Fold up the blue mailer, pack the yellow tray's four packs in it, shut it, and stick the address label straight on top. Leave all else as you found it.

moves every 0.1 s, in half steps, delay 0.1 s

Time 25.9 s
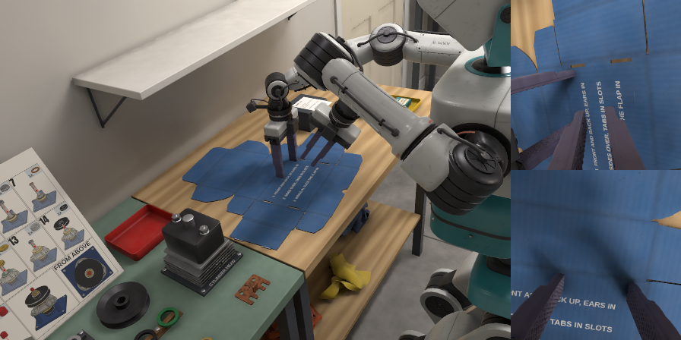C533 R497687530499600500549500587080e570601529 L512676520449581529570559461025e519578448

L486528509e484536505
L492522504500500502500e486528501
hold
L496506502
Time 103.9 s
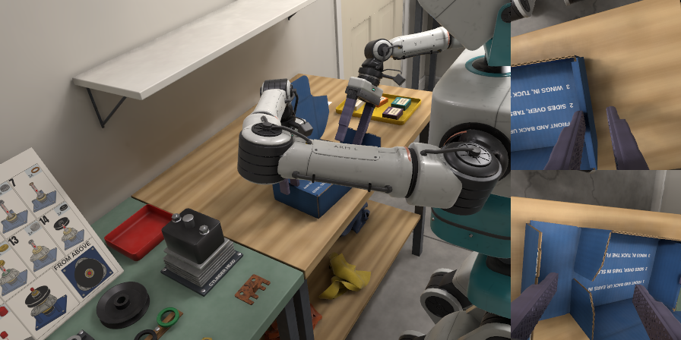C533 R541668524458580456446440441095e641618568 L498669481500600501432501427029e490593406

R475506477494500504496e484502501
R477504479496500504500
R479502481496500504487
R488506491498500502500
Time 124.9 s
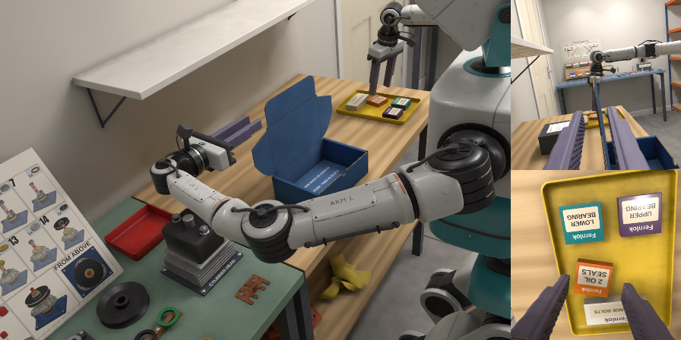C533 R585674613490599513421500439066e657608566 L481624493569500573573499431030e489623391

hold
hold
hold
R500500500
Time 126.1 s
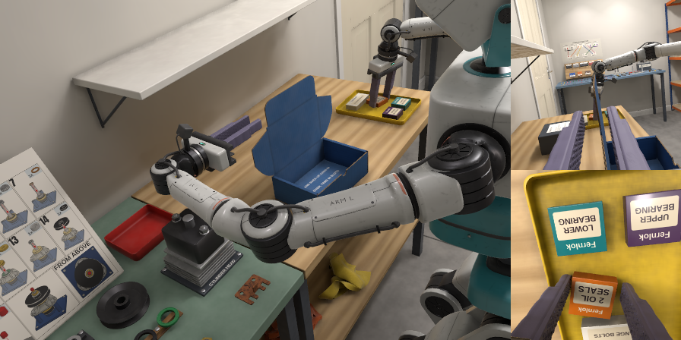C533 R585686613489598513421499439063e656609566 L481624493569500573573499431030e489623391

R500502500
R500502500500498500496
hold
R500500500500500500500
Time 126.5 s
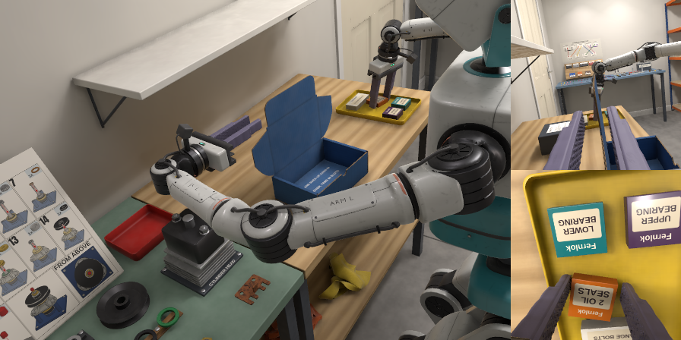C533 R585686613489598513422499438059e656609566 L481624493569500573573499431030e489623391

hold
R500500500500500500496
hold
R500500500500500500496
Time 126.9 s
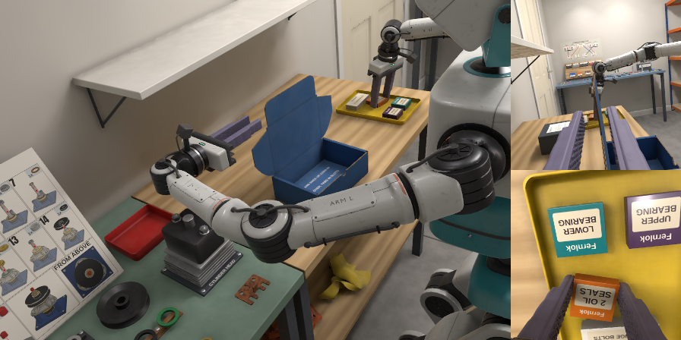C533 R585686613489598513421499438055e656609566 L481624493569500573573499431030e489623391

hold
R500500500500500500496
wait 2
R500478500
R498456496
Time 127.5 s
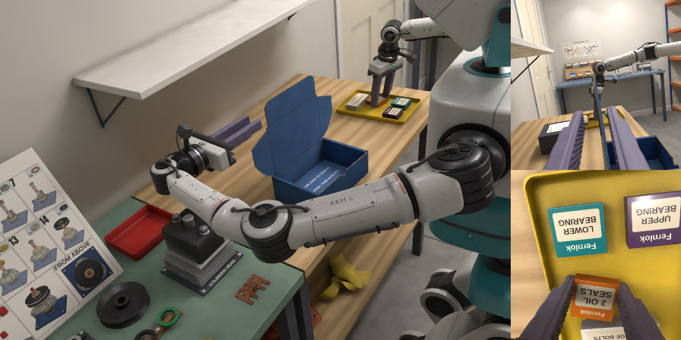C533 R585684613489598513421499438053e657609566 L481624493569500573573499431030e489623391

R487444471
R471444439500498500500
R455456410500496498500
R447470393
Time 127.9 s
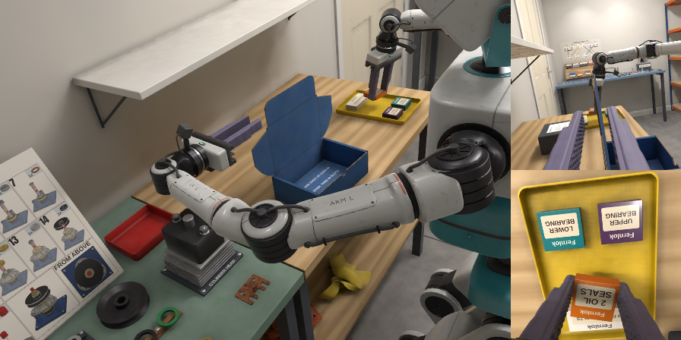C533 R579673601489598514422500437053e657607566 L481624493569500573573499431030e489623391

R442476387498496500500
R444476385498494500500e466482506
R444476383
R442476383498496500500
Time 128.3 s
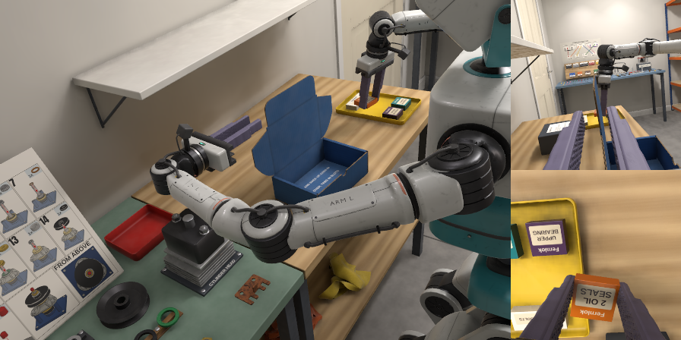C533 R566667576489598514424500435053e649603567 L481624493569500573573499431030e489623391

R440478385498496500500
R438478387498496500500
R434482389498494500500
R429486391e397480485
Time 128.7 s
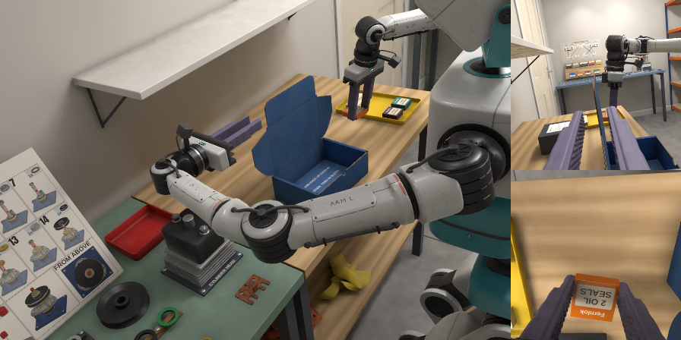C533 R552662551488598513426500432053e630600567 L481624493569500573573499431030e489623391

R423490396500496502500e391480475
R417492400500496502500e388486466
R415496400498494502500e392486455
R413498402498494502500
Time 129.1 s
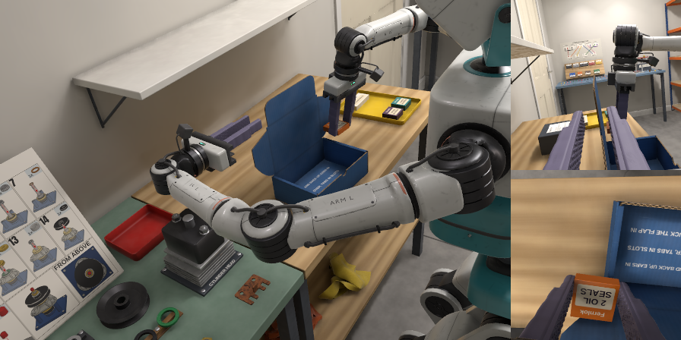C533 R533661528488598512429500430053e605596560 L481624493569500573573499431030e489623391

R411498404500496502500
R415502408500496502500
R432524427500496502500
R453548450
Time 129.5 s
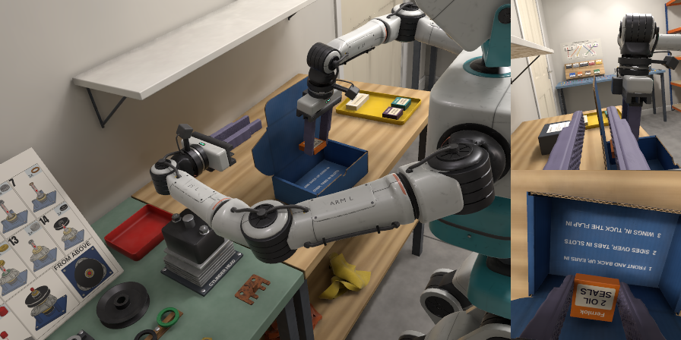C533 R515663508488598513431501428053e584596545 L481624493569500573573499431030e489623391

R475566477498498502500
R492574494
R500570502
R500558502
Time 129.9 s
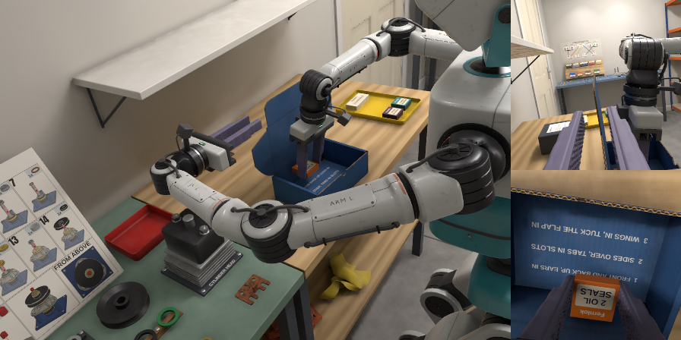C533 R512678505487598512431500427053e580604543 L481624493569500573573499431030e489623391

R500540500
R500522500
R500516500
R500516500500500500510
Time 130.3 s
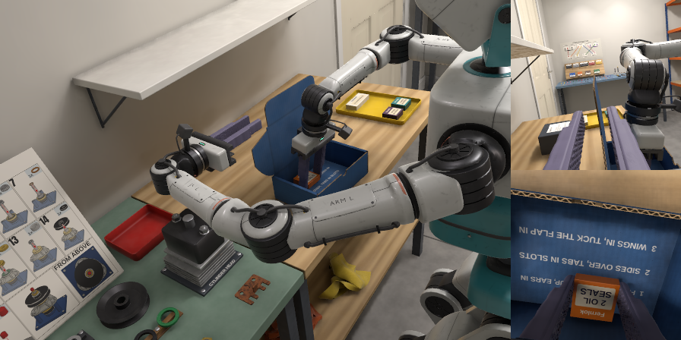C533 R512684505487598512431499427053e580608543 L481624493569500573573499431030e489623391

R500510500500500500508
hold
hold
hold
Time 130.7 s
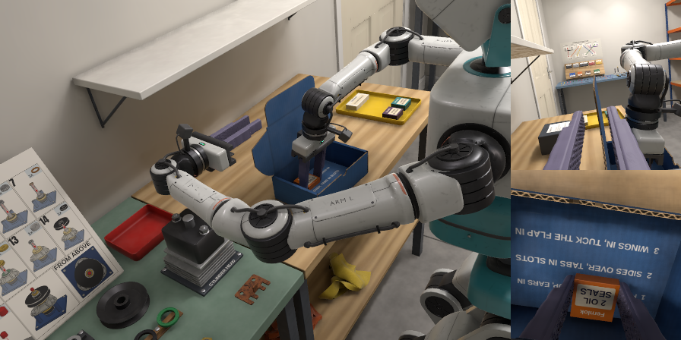C533 R512686505487598512431499427061e580609543 L481624493569500573573499431030e489623391

hold
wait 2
R500478500
R500452500
R500428500
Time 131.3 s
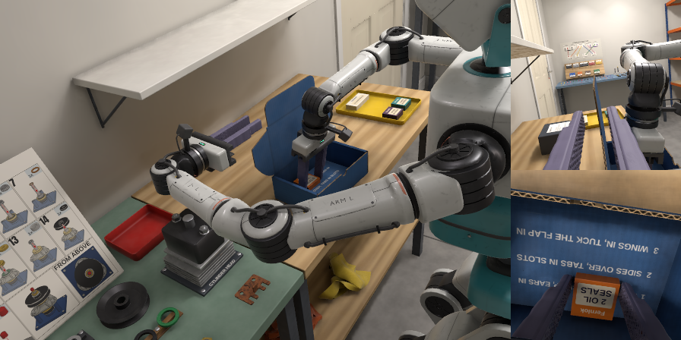C533 R512682505487598512431499427061e580606543 L481624493569500573573499431030e489623391

R504418504
R519418519500506500500
R540430536500514500496
R565460559500522500500
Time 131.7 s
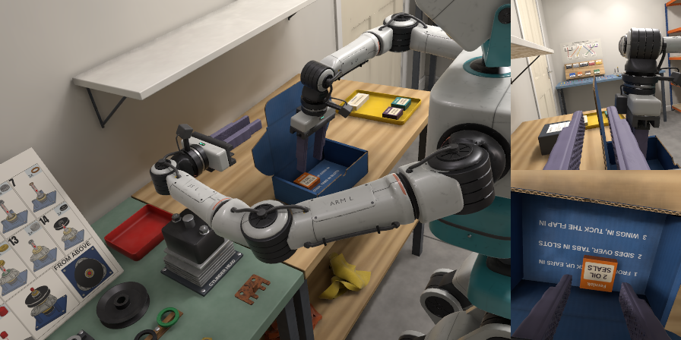C533 R515665508487598512429499430061e585597547 L481624493569500573573499431030e489623391

R586488578500528498500
R594500587500530498500
R595500589500532498496
R591500592500534498500e600500547
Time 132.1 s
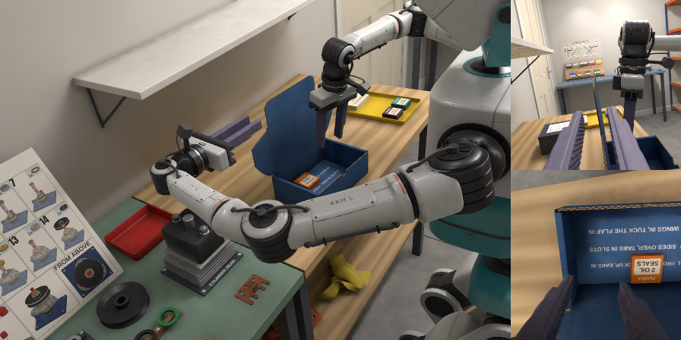C533 R534661525489598514416499446053e605597560 L481624493569500573573499431030e489623391

R585502596500534498500e600500537
R573504604500538498500
R562506611500542498500
R548508618500542498500
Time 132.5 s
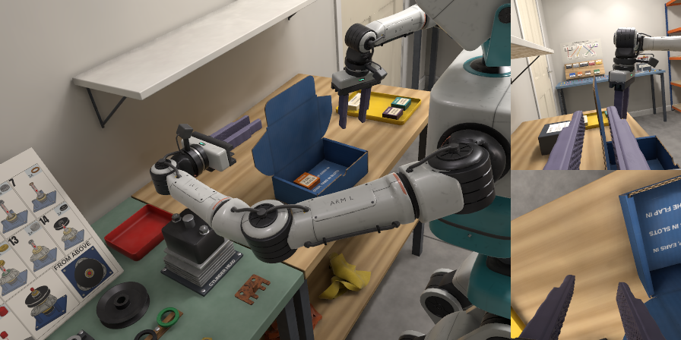C533 R552662547494598516404498472053e627598567 L481624493569500573573499431030e489622391

R536508622502544498497
R526510623502546498500
R518512625502546498500
R516510625502546500500e502500500
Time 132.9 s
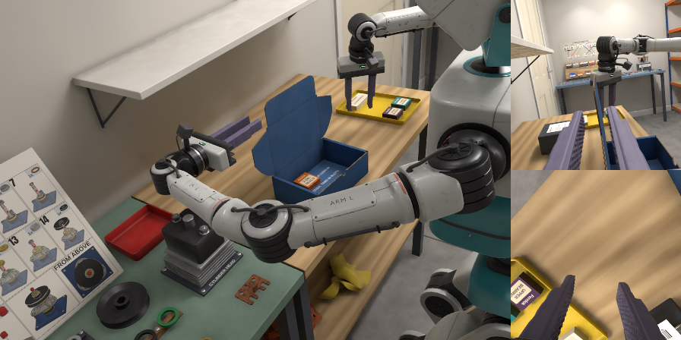C533 R560664574501599517400500506053e634601568 L481624493569500573573499431030e489622391

R516510625502546502500
R516510625502546502500
R514512621502544500500
R512518612502540500500
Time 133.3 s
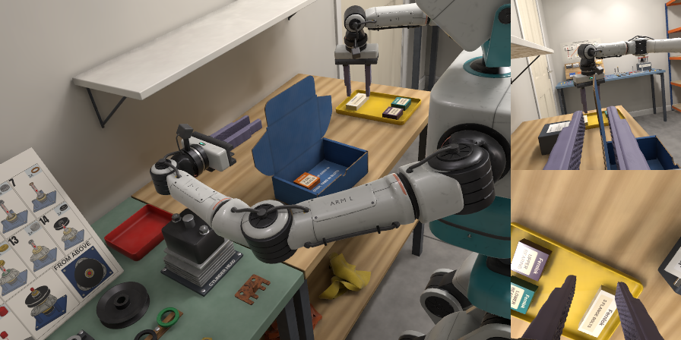C533 R565666602507599515409500541050e630602568 L481624493569500573573499431030e489623391

R509524594502534500500
R505534560502522500500
R499538526
R496526508504502502500
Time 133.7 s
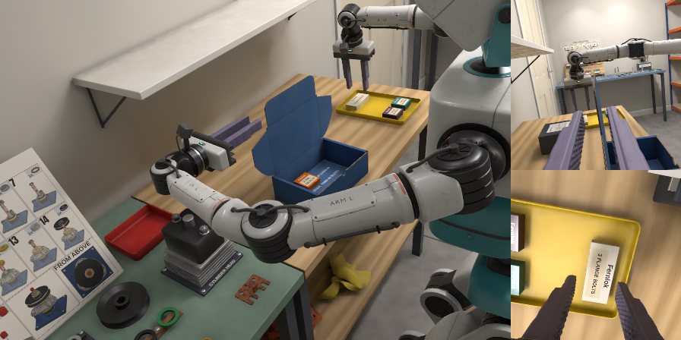C533 R567673619510599512420501560050e621605567 L481624493569500573573499431030e489623391

hold
hold
hold
hold
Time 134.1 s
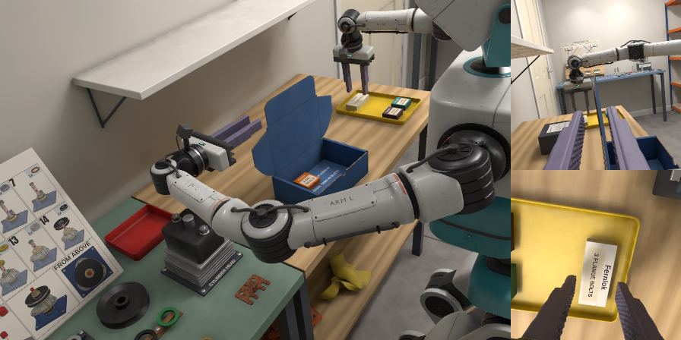C533 R567675619510599514420499560050e622606567 L481624493569500573573499431030e489623391

hold
R500518500500500500503
R502536498
R502544498
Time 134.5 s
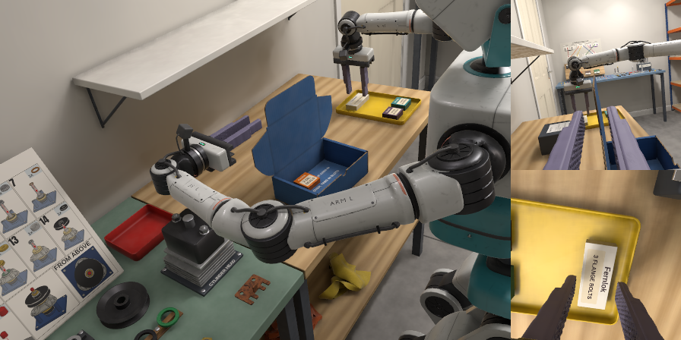C533 R567679619510599514420499560050e622607567 L481624493569500573573499431030e489623391

R500540500
R500530500
R500520500
hold
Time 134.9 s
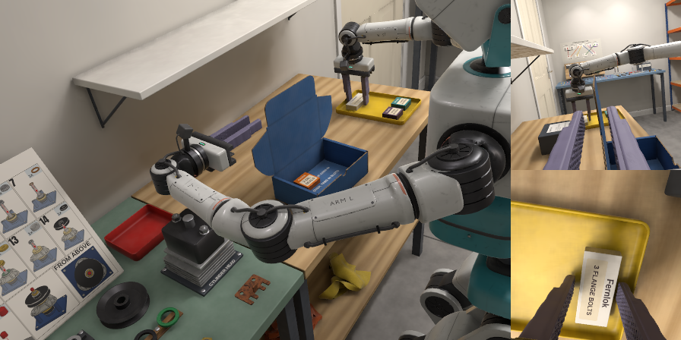C533 R567686619510599514420499560053e622610567 L481624493569500573573499431030e489623391

hold
R500500500500500500496
R500500500
hold
R500500500500500500496
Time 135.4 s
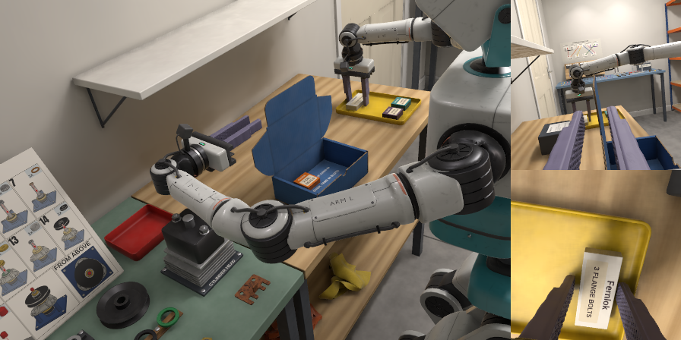C533 R567686619510599514420499560049e622611567 L481624493569500573573499431030e489623391

hold
R500500500500500500496
hold
R500500500500500500496
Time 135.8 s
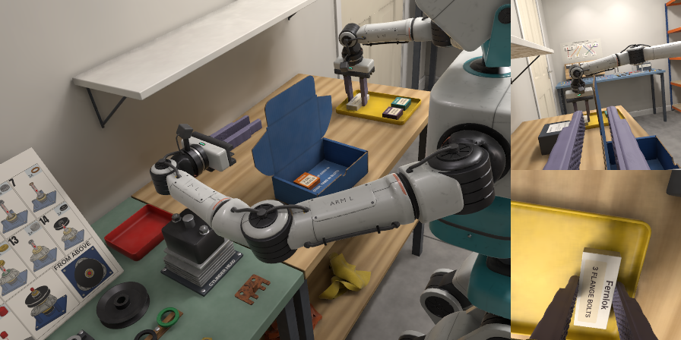C533 R567686619510599514420499560041e622611567 L481624493569500573573499431030e489623391

hold
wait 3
R500480500
R500458494
R499444470
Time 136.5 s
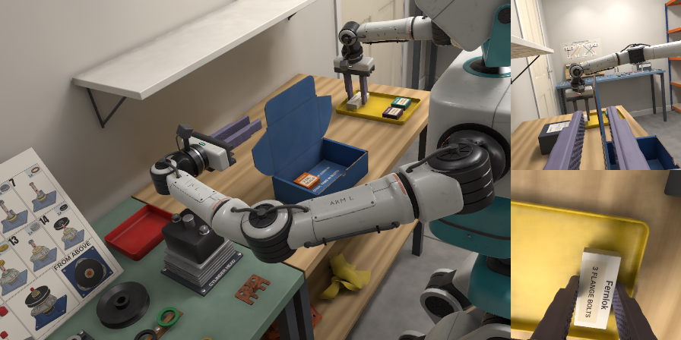C533 R567681618510599514420499560041e622609567 L481624493569500573573499431030e489623391

R497444440
R493456408500502500500
R492472384498504498500e532480502
R494478376498504498500
